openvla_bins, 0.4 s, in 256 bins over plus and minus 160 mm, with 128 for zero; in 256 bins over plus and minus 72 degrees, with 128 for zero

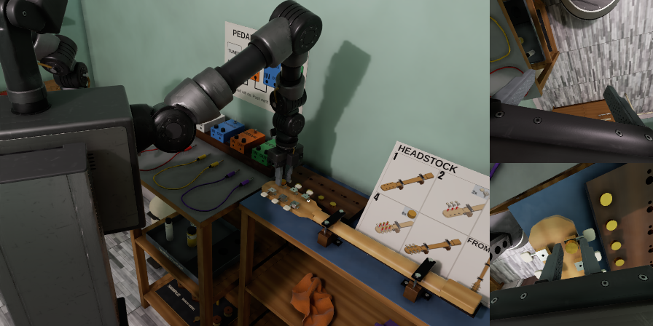R 124 53 1311, -3 85 53, 81 -29 51, 27. L -497 -75 1254, -3 85 53, -94 15 -30, 110. Base. Camera 829, 3 -85 -53

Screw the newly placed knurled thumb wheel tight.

128 128 128 131 50 80 52 128 128 128 128 128 128 255 128 128 128
